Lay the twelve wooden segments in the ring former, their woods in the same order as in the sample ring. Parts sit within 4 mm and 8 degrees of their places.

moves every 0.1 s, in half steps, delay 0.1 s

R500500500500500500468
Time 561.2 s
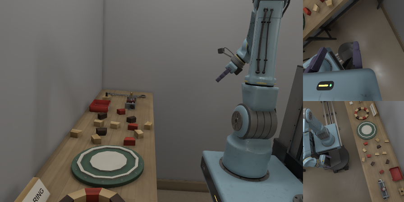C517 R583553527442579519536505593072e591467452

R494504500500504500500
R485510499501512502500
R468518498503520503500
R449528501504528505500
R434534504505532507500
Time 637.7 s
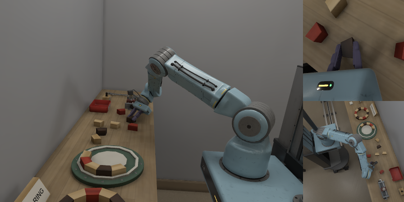C517 R480614532444566450432499574027e515533492

R499470498e501482489
R499446492e502466480
R495430480500496500500
R489434455499494498500
R478448431500492500500
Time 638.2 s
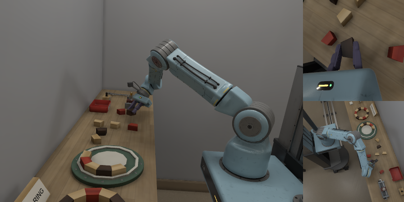C517 R479601529445566449431499573027e516525488

R473472414500490500500
R472488406498490501500
R469498405498492501500e478478431
R471500404500492500500
R470500402500490500500
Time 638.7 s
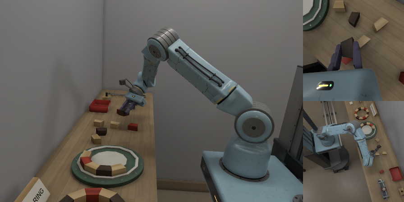C517 R472596505449566445426499567027e512514471

R470500402500490500500
R469502405499490498500
R469500405500490500500
R471500404500490500500e488490430
R471500404500492500500e490494427
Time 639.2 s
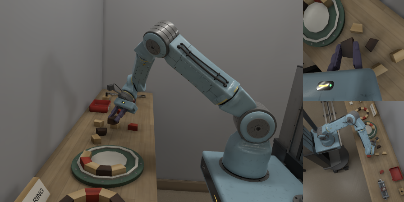C517 R463596478454566440420499560027e509509452

R469500405500492500500e495494432
R472500406500492500500e499496435
R472500406500490500500e499498437
R472502406500490500500e498500439
R474506420500492500500e497504448
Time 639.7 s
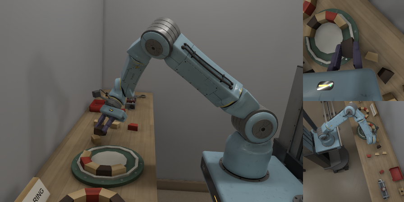C517 R455596452460566437415499553027e508508433

R480510435500492500500
R488512458
R494512477498498501500
R496512489498498501500
R497510497
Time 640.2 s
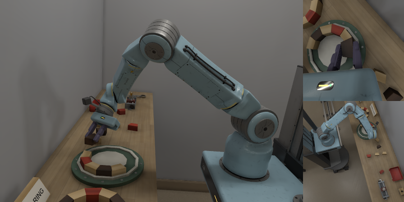C517 R452599439463566434413499549027e507509424

R500506500
R501504502
hold
hold
hold
R500506500
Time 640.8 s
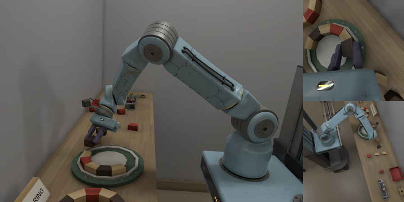C517 R451601439463566434412499548027e506511424

R501516502
R501522502
R500524500
R499524498
R499524498
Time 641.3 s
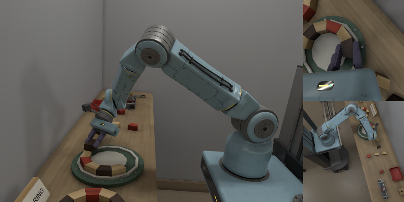C517 R452606439463566434412499548027e504513425

R501520497
R499516498
R500512500
R501510502
hold
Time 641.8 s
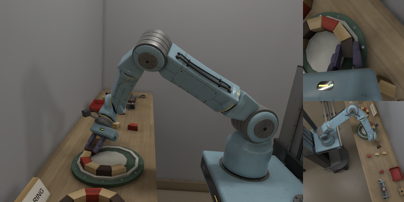C517 R452610438463566434412499548027e502517425

R500502500
hold
hold
R500500500
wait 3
R500500500500500500510
R500500500500500500509
hold
hold
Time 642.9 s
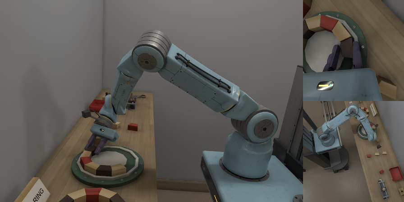C517 R452611438463566434412499548036e502517425

R498496501
R498484501
R497470503500502500500
R499456509500506500500
R499454522500512500504
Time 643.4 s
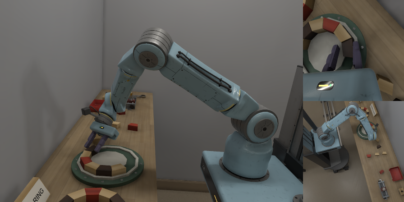C517 R451607439463566434413499549036e503515425

R499470539500522500500
R497488558500532500500
R495496572500536500500
R496500575500536500500e492510513
R496502575498536501500e491512511
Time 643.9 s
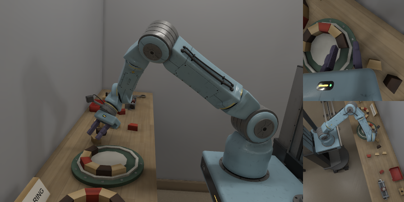C517 R450600451449566445426499568040e506510427

R496500575500536500500e492512513
R499500577500534500500e492512513
R499500577501534502500
R499500577501536502500
R500500578500536500500
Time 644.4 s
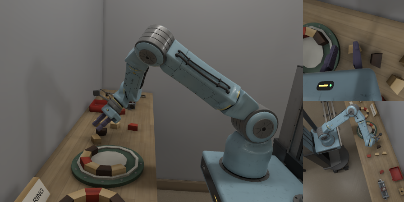C517 R450600472433565465453499588040e503514431

R500500578500536500500
R498500579501536502500
R499500577501536502500e487524505
R501500576500536500500e485528505
R500502578500536500500
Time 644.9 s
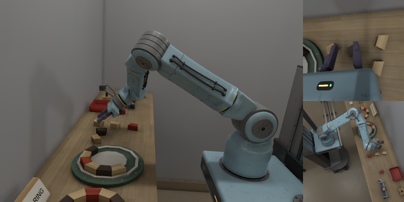C517 R449600494425565489485499599040e501519435

R500504574502534499500
R501508565502534499500
R500512549501528502500
R500516530501520502500
R501516515502512499500
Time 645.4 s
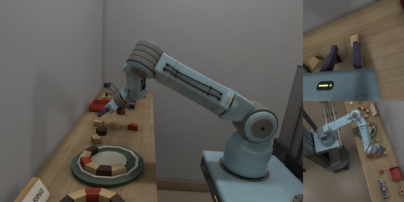C517 R450602513425565513516499599040e497526437

R501514504
R500512500
R500508500
R500504500
R500502500
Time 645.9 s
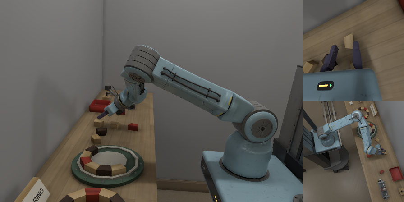C517 R450605515426565518522498598040e496529436

hold
hold
R494508502
R487518505
R482528504
R482530504500502500500e487534500
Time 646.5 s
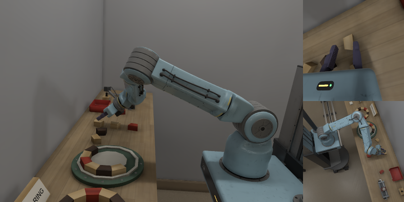C517 R448607515426565518522498598040e495531437

R482526504
R485522501
R494514500
R497508499
hold
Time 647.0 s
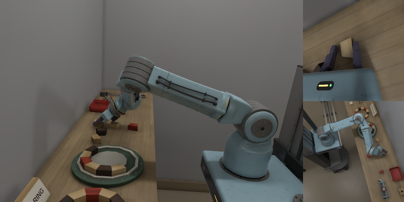C517 R444614516426565518523498597040e493538437

hold
R500500500500500500478
hold
hold
hold
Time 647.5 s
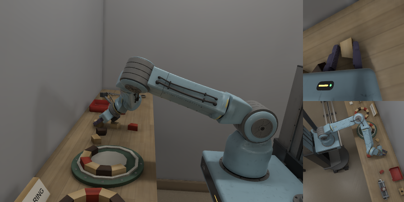C517 R444614516426565518523498597029e492538437

hold
hold
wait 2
R500486500
R501470497
R503446490500496500500
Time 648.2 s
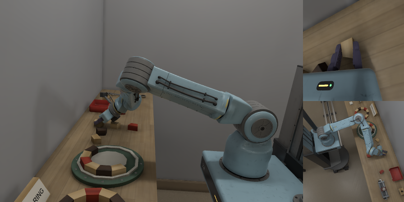C517 R444613516426565518523498597027e493537437

R505430477500490500500e521444486
R508430451500482500500e526438476
R514448425500474500500e529436469
R519472407500470500500e526448466
R522490397497468499500e526454464
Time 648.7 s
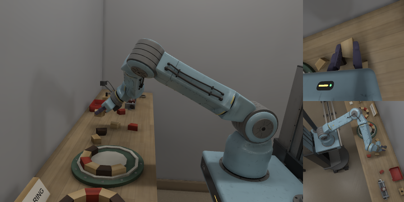C517 R446597505424564509510498599027e499522432

R520500392497468499500e524462464
R521500395500468500500e524466464
R523502395500468500500e524468464
R523502395500468500500e524470466
R522504393500468500500e524472466
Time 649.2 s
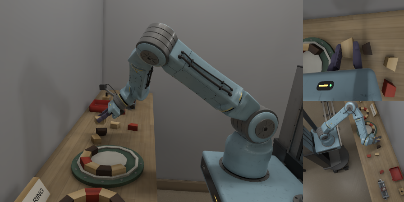C517 R453596477425565486480498598027e505512422

R522506397499468498500e521476469
R520508411499470498500e517484477
R517510426500472500500e512490485
R511512452500480500500
R505514471498488501500
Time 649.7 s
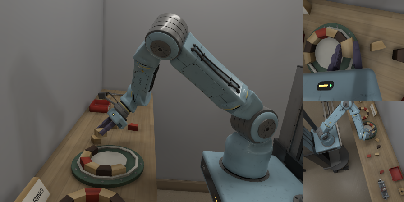C517 R458597452432565466454498589027e511506414

R502514489498494501500
R501512497
R500508500
hold
hold
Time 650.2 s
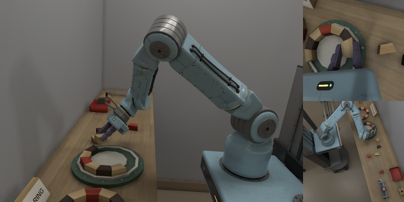C517 R459601448434565461448499586027e510507415

hold
R500508500
R500516500
R498522501
R500524500
R500526500
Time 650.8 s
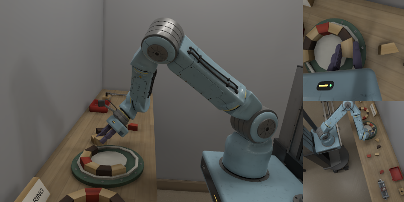C517 R459603448434565461449499586027e508509415

R499524498
R499520498
R499516498
R500512500
R500510500
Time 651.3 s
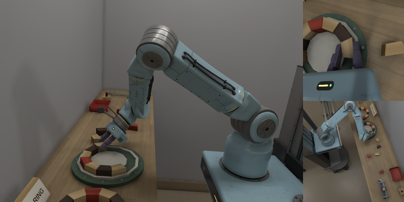C517 R459609447434565461448499586027e505514415

hold
hold
R500504500502500499510
R500504500500500500509
hold
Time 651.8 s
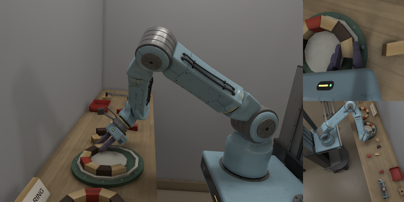C517 R459611447434565462449498586031e504515415

R500498500500500500500
R500496500
R499486503
R498472505
R501456508
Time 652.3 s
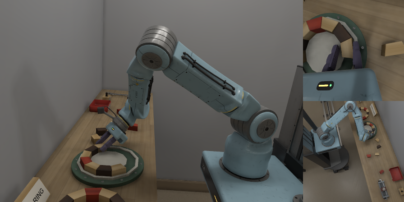C517 R459609448434565462449499586036e505514416

R503448520500500500504e523464505
R506462549501500497500
R506484574
R507496595501502497500
R510498602
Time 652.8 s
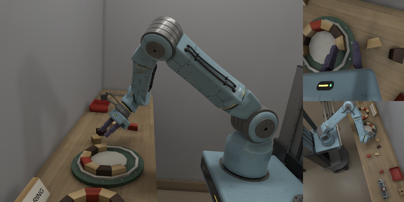C517 R460600461435566462449499586040e508508422

R508500603501502497500
R509500607e490520575
R509500607501502497500
R509500607
R511500604502502499500
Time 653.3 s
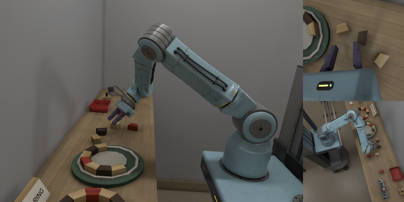C517 R462600489436567464450499587040e505512444

R509500607501502497500
R509500605501502497500e501532571
R509500605503502497500
R511502606503502497500
R511500604501502497500
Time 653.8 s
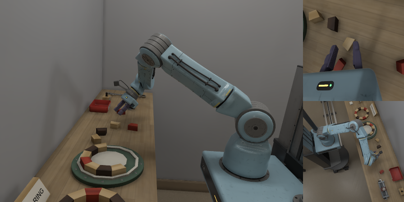C517 R465600519437570465451499587040e506520465

R509500607501502497500
R508502603503502497500
R509502605503504497500e522554575
R509504605501504497500e529560577
R508510590501502497500e531560572
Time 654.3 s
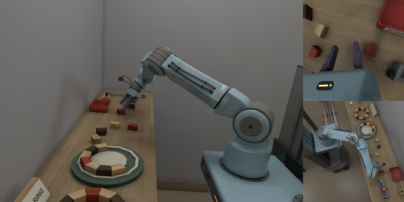C517 R467600548439572467453500588040e512532487

R508512571502502499500
R504516547502502499500
R500518525
R498516511
R499512504
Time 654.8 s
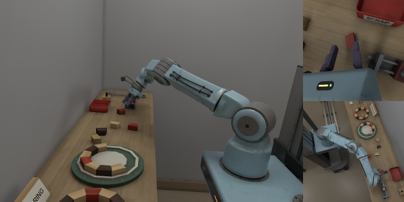C517 R468604562439573468453500588040e519544501

R500506500
R500504500
R500504500
hold
hold
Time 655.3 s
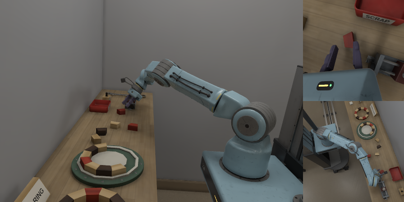C517 R468606562439573469454499589040e519546502

hold
R495508498
R490518495
R485526493
R485528493
R487526492
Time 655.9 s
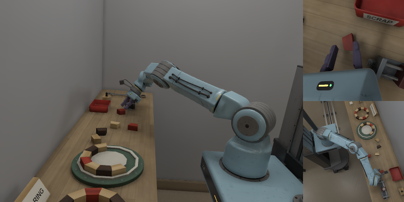C517 R466609561439573469454500589040e518548502

R491522493
R496516495
hold
R500502500
R500500500502500499478
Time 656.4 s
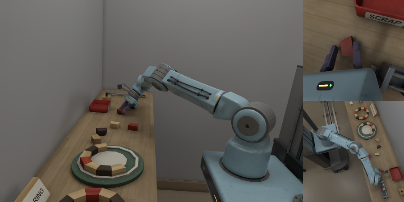C517 R465615560439573469454499589040e517551501

hold
hold
R500500500
hold
hold
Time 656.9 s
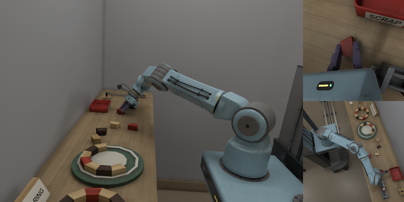C517 R465615560439573469454499589027e516551501

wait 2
R500486500
R499470498
R501446491500502500500
R502430480e489446468
R503430454498506501500
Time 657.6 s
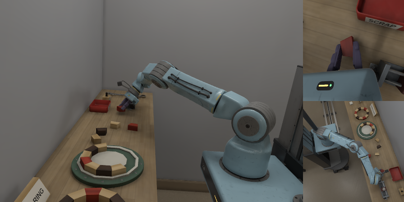C517 R464608559439573470454499589027e516546499

R503448429499510503500
R503470410499510503500
R506488401497510503500
R505498399497512503500e475448409
R505498399498512505500e479454408
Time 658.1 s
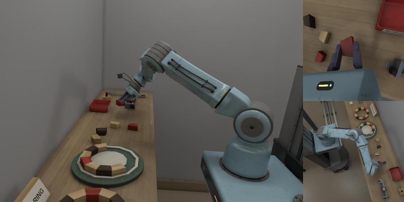C517 R466596540435571474462499592027e510526479

R503500399498510505500
R504500401499510503500
R505500399499512503500
R505500399498512501500e496470408
R506502401500510500500e496476404
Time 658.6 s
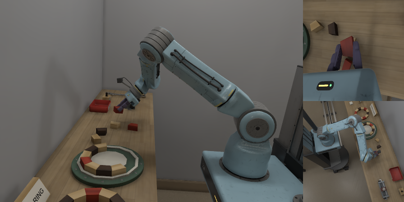C517 R467596512430568481473498596027e506514455

R504502401501510497500
R503502399499512498500
R505502399501512496500
R506502401500512494500
R507502403500512494500e522492391
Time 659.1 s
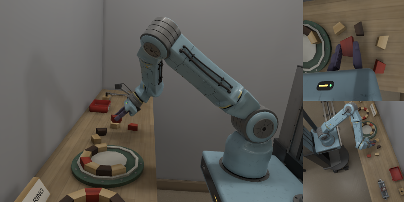C517 R469596485429570489483498599027e508507428

R507502403501510496500e527498387
R504504401501510496500e534500389
R504508414501512496500
R504510431501510497500
R501512455499506498500
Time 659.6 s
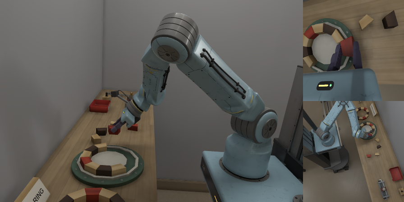C517 R471597459432573497494498600027e516506399

R500514477500504500500
R499514490500502500500
R499510496
R500506500
R500504500
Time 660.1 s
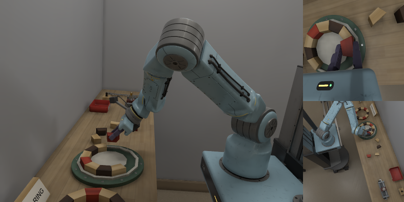C517 R471600452432574500498498600027e517509391

hold
hold
hold
R501508502
R503516501
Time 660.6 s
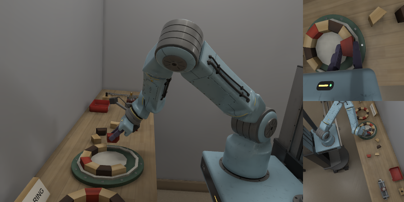C517 R471600452432574500498498600027e517510391

R501522502
R500522500
R499524498
R499524498
R497520499
